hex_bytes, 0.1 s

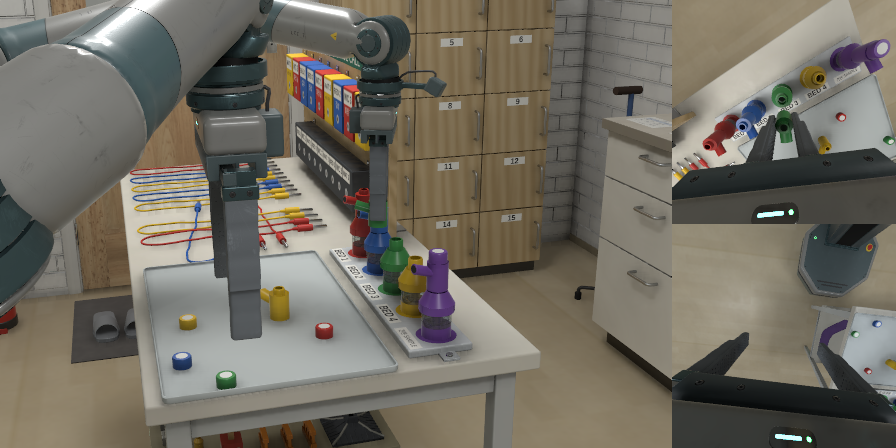R -92 289 693, 0 100 0, -23 0 97, 128. L 61 394 1271, -1 100 -1, -12 -1 -99, 29. Base. Camera 540, 0 31 95, 100 1 0

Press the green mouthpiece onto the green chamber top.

7FE7FC80280080080000083381181C7FA801735FFF800800800
